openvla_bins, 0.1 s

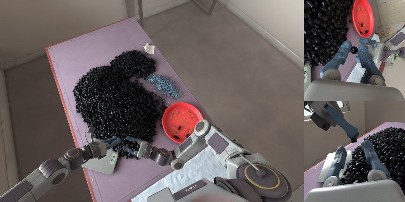R -118 207 610, -94 -33 8, 34 -92 21, 32. L -171 187 599, 71 -18 68, 70 9 -71, 12. Base. Camera 1574, 0 -38 -93

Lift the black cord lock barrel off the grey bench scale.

126 127 128 128 128 128 113 128 128 128 128 128 128 0 128 128 128
